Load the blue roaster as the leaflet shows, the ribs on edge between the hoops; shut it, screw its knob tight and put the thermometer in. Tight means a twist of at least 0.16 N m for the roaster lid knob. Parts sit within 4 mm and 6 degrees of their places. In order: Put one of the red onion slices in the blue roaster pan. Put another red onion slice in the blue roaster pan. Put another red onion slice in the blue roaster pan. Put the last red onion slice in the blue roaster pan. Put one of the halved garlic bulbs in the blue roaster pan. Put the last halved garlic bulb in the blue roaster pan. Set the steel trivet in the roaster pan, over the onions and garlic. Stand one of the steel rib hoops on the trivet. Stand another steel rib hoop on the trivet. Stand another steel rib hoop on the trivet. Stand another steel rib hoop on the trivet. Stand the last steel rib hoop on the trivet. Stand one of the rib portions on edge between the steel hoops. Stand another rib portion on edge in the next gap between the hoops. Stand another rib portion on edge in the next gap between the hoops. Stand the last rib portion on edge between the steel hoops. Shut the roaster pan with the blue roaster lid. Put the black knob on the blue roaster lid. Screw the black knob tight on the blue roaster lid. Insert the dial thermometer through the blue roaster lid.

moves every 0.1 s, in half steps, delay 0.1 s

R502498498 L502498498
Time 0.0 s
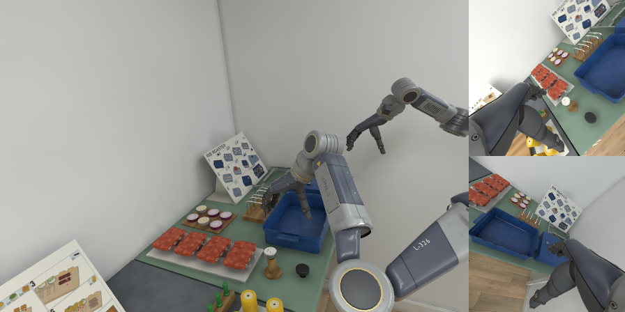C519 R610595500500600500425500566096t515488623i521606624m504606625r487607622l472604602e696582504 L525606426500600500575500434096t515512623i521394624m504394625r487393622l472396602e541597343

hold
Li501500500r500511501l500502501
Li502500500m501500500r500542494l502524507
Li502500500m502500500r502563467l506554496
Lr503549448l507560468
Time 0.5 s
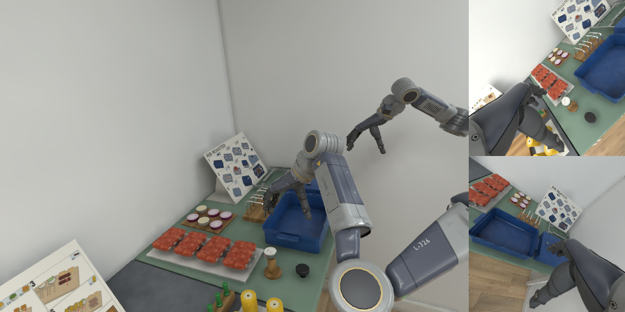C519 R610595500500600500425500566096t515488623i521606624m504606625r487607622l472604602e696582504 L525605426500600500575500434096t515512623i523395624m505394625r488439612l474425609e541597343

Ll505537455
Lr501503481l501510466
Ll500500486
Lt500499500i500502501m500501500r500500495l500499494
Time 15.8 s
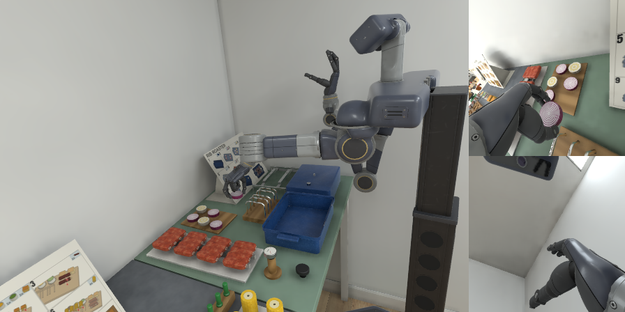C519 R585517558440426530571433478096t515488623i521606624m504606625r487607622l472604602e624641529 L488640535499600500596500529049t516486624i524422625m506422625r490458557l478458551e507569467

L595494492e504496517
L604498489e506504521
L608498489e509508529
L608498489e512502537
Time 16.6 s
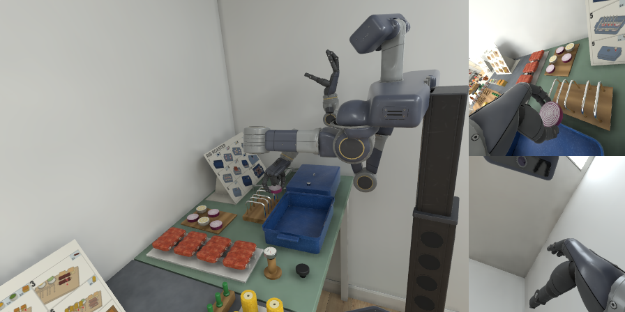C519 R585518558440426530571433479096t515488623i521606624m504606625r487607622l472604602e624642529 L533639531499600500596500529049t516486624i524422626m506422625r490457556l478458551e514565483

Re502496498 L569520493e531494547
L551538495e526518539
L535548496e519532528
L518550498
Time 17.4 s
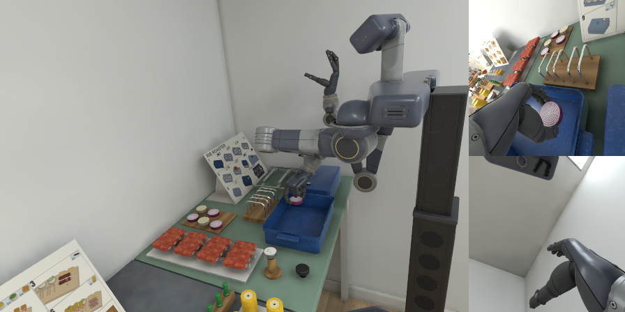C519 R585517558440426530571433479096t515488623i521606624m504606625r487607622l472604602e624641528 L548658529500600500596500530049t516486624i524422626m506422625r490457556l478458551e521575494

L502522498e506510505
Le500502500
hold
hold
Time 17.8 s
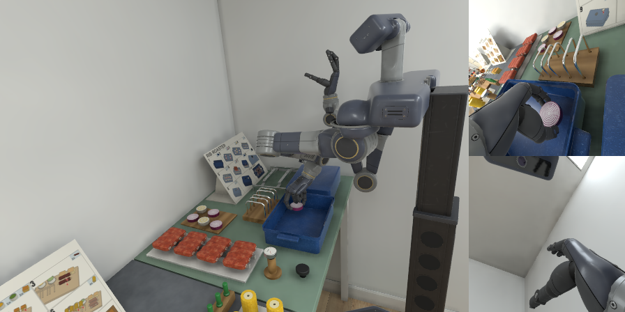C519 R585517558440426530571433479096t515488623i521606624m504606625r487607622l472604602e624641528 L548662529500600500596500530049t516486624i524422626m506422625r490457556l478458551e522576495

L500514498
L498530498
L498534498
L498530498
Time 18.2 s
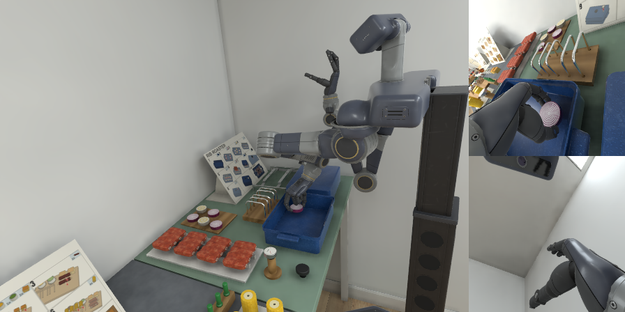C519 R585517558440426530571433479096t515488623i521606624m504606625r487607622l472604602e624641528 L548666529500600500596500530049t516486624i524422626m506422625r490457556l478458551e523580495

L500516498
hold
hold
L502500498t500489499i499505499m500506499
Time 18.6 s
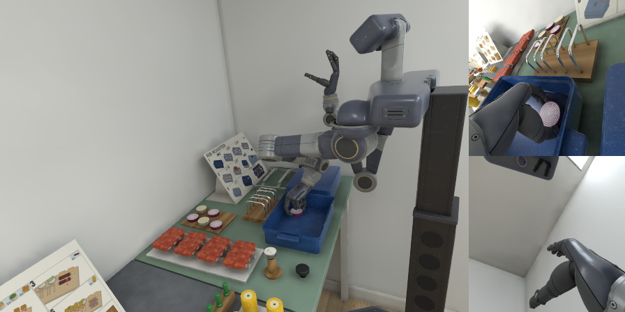C519 R585517558440426530571433479096t515488623i521606624m504606625r487607622l472604602e624641528 L548670529500600500596500530049t516486624i524422626m506422625r490457556l478458551e523581495

Lt500496500i500502500m500502500
Lt500501500i500499500m500499500
Lt500502500i500498500m500498500
Lt500503500i500497500m500497500
Lt500504500i500496500m500496500
Lt500508500i500491500m500491500r500500503l500502504
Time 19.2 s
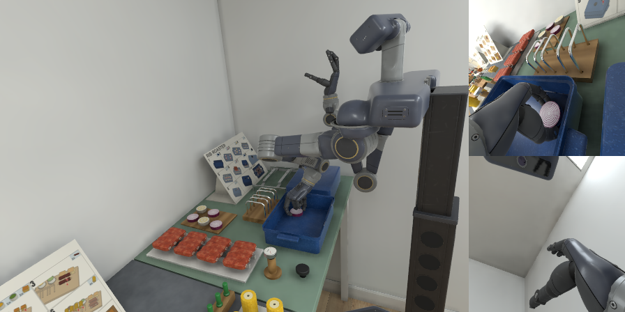C519 R585517558440426530571433479096t515488623i521606624m504606625r487607622l472604602e624641528 L548670529500600500596500530056t515490624i524419626m506419625r490457556l478458551e523581495

L500498498t500506500m500492500r500501504l500501503
Lr500502507l501502506
Lm500498500r500501504l501500503
Lr500500503l500500503
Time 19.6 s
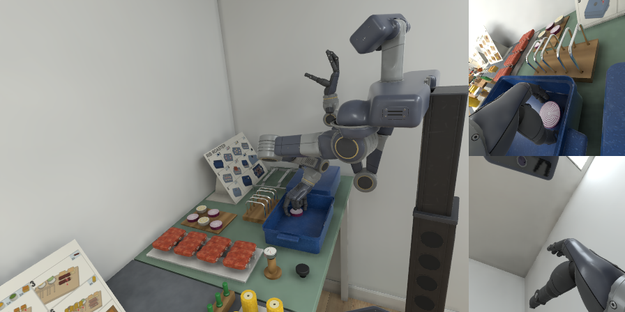C519 R585517558440426530571433479096t515488623i521606624m504606625r487607622l472604602e624641528 L548670529500600500596500530071t515496624i524410625m506411625r490459562l478460556e523581495

Lr500500502l500500502
Lr500500502
Lr500500502
L502496498l501500501
L502480498r500501501
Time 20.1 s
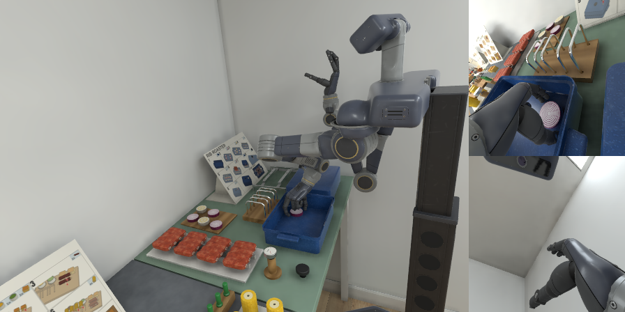C519 R585517558440426530571433479096t515488623i521606624m504606625r487607622l472604602e624641528 L548669529500600500596500530071t515496624i524410625m506410625r490459565l478460559e523581495

L500460498e494472499
L500450498
L500446498
L494440497500502500500
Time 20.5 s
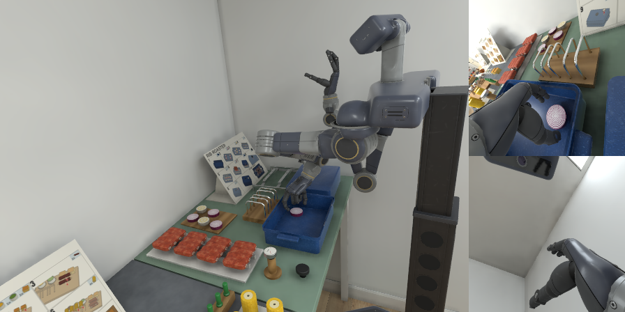C519 R585517558440426530571433479096t515488623i521606624m504606625r487607622l472604602e624641529 L548659529500600500596500530071t515496624i524410625m506410625r490460566l479460559e521575494

L488436497500506500500e486456484
L478438496500512500500e482448476
L468440495500516500500
L458448494500520500500
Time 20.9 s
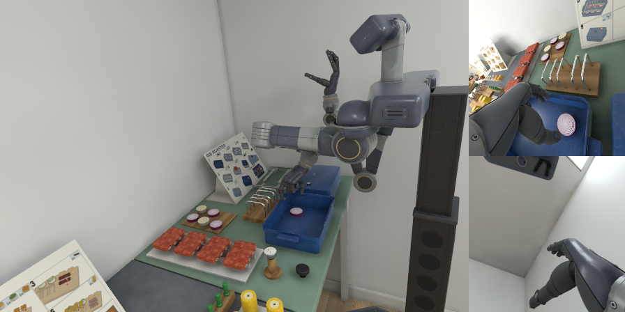C519 R585517558440426530571433479096t515488623i521606624m504606625r487607622l472604602e624641529 L543645528500600500598500521071t515496624i524410625m506410625r490460566l479460559e517564488

L452460493500524500500
L448476495500528500500
L444488494500530500500e480466444
L439496492500532500500
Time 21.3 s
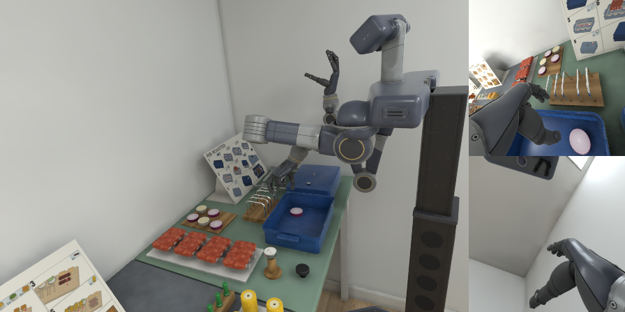C519 R585517558440426530571433478096t515488623i521606624m504606625r487607622l472604602e624641529 L531639527500600500600500501071t515496624i524410625m506410625r490460566l479460559e511556476

L431498491500534500500
L429500491500536500500
L427498490502538502500e488476420
L427498490502538502500e494476423
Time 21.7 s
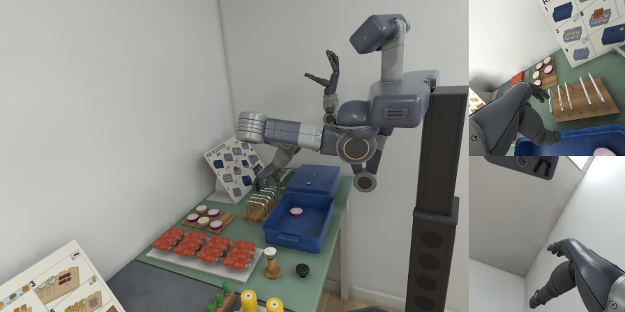C519 R585517557440426530571433478096t515488623i521606624m504606625r487607622l472604602e624641529 L514639526500600500596500473071t515496624i524410625m506410625r490460566l479460559e507551458

L427498490500536500500e497482427
L428500493500536500500e499488432
L428498493502538500500
L427498490502538500500e501512436
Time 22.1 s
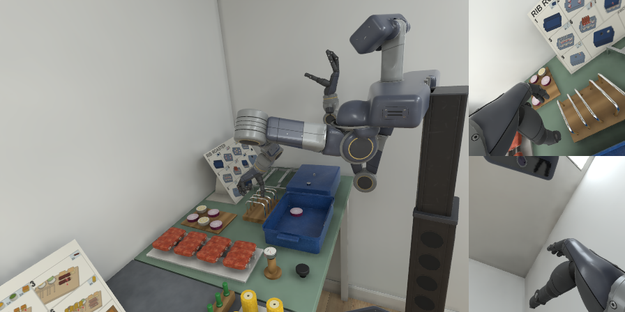C519 R585517557440426530571433478096t515488623i521606624m504606625r487607622l472604602e624641529 L498639524500600500584500446071t515496624i524410625m506410625r490460566l479460559e507548443

L427498490500538500500e498530439
L428500493500538500500e499530452
L428500493502536500500e501516472
L432498493502534500500e500516484
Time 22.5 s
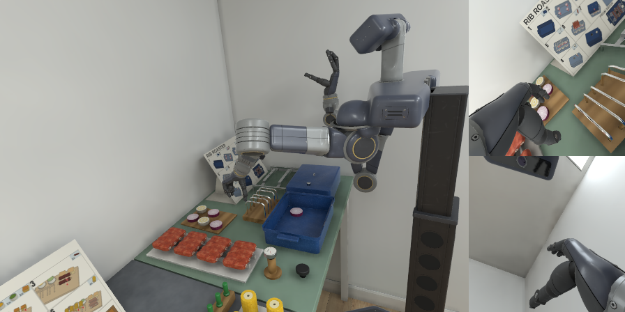C519 R585517557440426530571433478096t515488623i521606624m504606625r487607622l472604602e624641528 L481640522501600500566499425071t515496624i524410625m506410625r490460566l479460559e507552433

L436498493500534502500
L442508494500532502500
L448520493500528502500
L452536493500526502500
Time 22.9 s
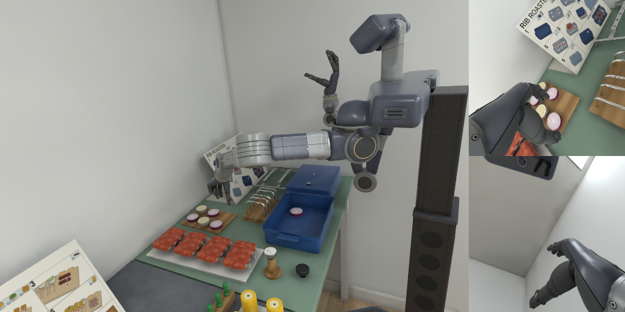C519 R585517557440426530571433478096t515488623i521606624m504606625r487607622l472604602e624641528 L467642521501600500547500412071t515496624i524410625m506410625r490460566l479460559e506564430

L456548495500526502500
L464552496500522500500
L472550497500516500500
L486542499500510502500e502542522
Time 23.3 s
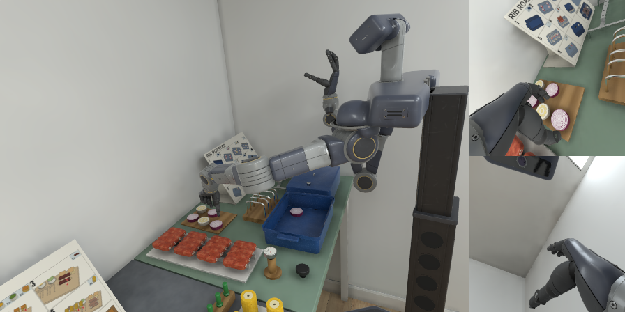C519 R584517557439426530571433478096t515488623i521606624m504606625r487607622l472604602e624641528 L458653520501600500532499405071t515496624i524410625m506410625r490460566l479460559e506581433

L496532498e501520514
L500516500502502502500
hold
hold
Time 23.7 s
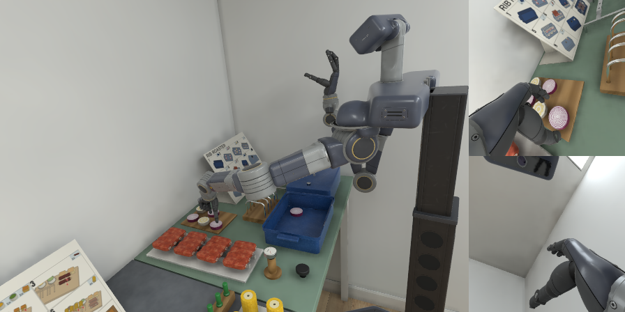C519 R585517557440426530571433478096t515488623i521606624m504606625r487607622l472604602e624641529 L457658520500600501530500404071t515496624i524410625m506410625r490460566l479460559e507584435

hold
L504512500
L504526500
L504534500
L504534500
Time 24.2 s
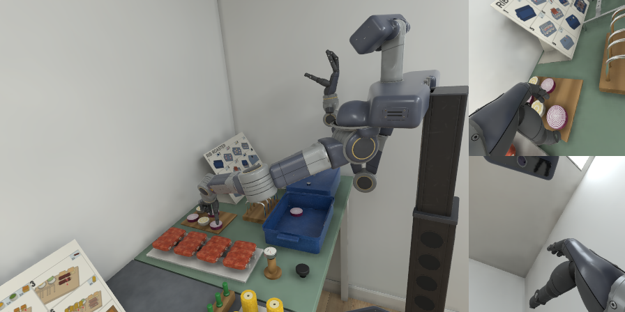C519 R585517557440426530571433478096t515488623i521606624m504606625r487607622l472604602e624641529 L457662520500600500530500404071t515496624i524410625m506410625r490460566l479460559e507588436

L504530498
L504526498
L502514500
hold
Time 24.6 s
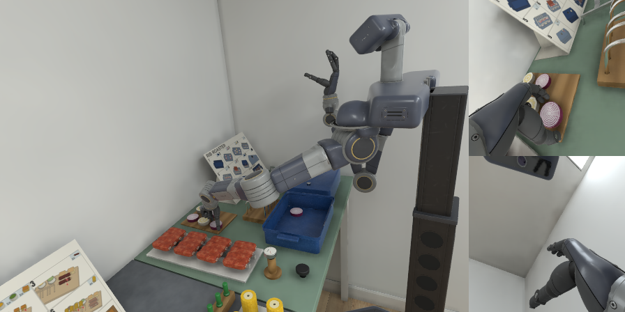C519 R585517557440426530571433478096t515488623i521606624m504606625r487607622l472604602e624641529 L457669520500600500530500405071t515496624i524410625m506410625r490460566l479460559e508592437

hold
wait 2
Lt500495500i500504500m500504500
Lt500494500i500505500m500505500
Lt500494500i500505500m500505500
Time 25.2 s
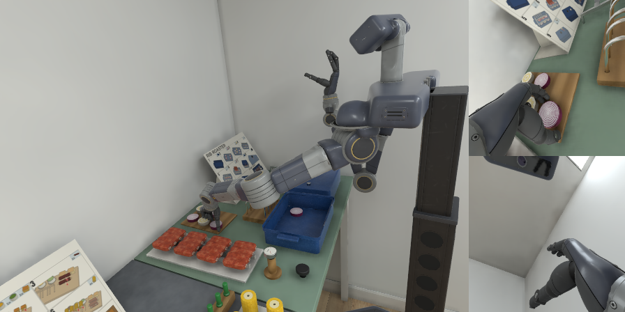C519 R585517557440426530571433478096t515488623i521606624m504606625r487607622l472604602e624641529 L457669520500600500530500404064t516493624i524414625m506414625r490460566l479460559e508592437

Lt499495500i500505500m500505500
Lt499495500i500505500m500505500
Lt500496500i500505500m500505500
Lt500496500i500505500m500505500
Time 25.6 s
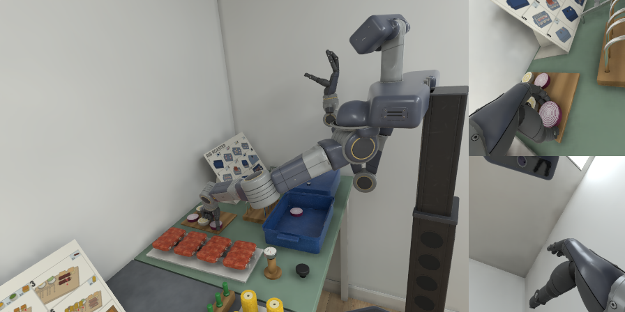C519 R585517557440426530571433478096t515488623i521606624m504606625r487607622l472604602e624641529 L457669520500600500530500404053t515488624i524420626m506420626r490460566l479460559e508592437

Lt500501500i499500500m500501500
Lt500494500i499502500m500502500
Lt501488499i499504500m500504499r500500497l500500498
L502496500t501484498i500507499m500506498
L504480500m500507498r500500497l501500497
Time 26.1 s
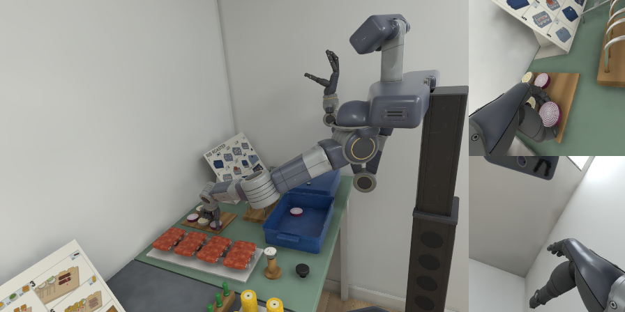C519 R585517557440426530571433478096t515488623i521606624m504606625r487607622l472604602e624641529 L457669520500600500530500404051t515486624i523420626m506420625r490460564l479460557e508592437

L504460500t501485498i500509499m500509498r500500497e493470493
L508450499l501500498
L516446500i499508499r500500497l500500498
L526446499t500485498l500500498
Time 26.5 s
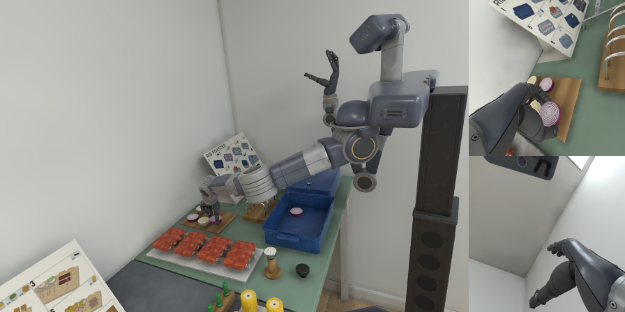C519 R585517557440426530571433478096t515488623i521606624m504606625r487607622l472604602e624641528 L459659520500600501530501405050t515486624i524421625m506421625r490460561l479460555e507584434

L534446500m500507499r500499497l500500498
L542442500e496446479
L552438501r500499498l500499498
L564442501
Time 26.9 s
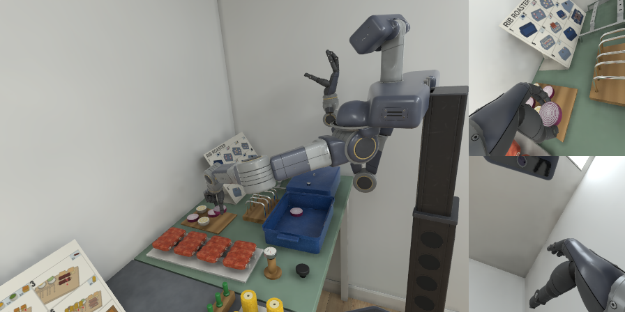C519 R585517557440426530571433478096t515488623i521606624m504606625r487607622l472604602e624641529 L467646520500600501530501404050t515486624i524422625m506421625r490459558l479460552e506573428

L572454499
L581470498t501485498r499499499l500499499
L585482499e507446491
L593492500
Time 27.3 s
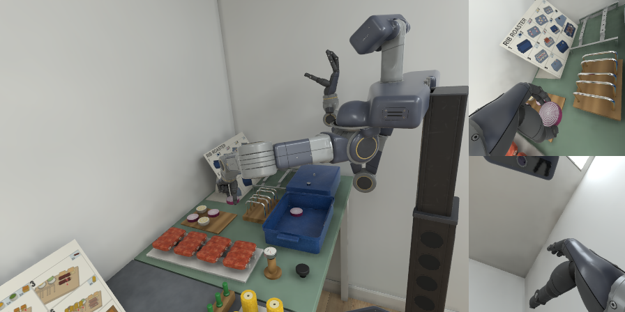C519 R585517557440426530571433478096t515488623i521606624m504606625r487607622l472604602e624641529 L484639519500600501530501405050t515486624i524422625m506421625r490458556l478459551e508560423

L600498500r500498499
L606500501e502484500
L606498501e500510498
L607498499e498520502
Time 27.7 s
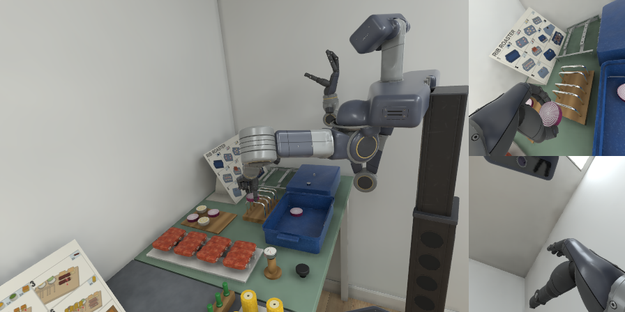C519 R585517557440426530571433478096t515488623i521606624m504606625r487607622l472604602e624641528 L507639519500600501529501404050t515486624i524422625m506421625r490457556l478458551e509555423

L605500499
L605498499498500500500
L607498499
L606500501
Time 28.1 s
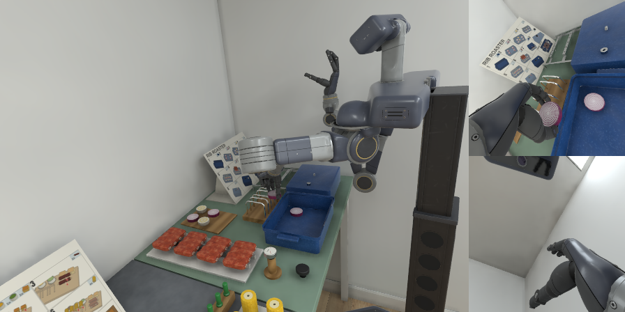C519 R585517557440426530571433478096t515488623i521606624m504606625r487607622l472604602e624641529 L530639519500600500529500404050t515486624i524422625m506421625r490457556l478458551e507564425

L604500501e483544550
L605498499e485544565
L603500499e488548579
L591506499500500500500e497548586
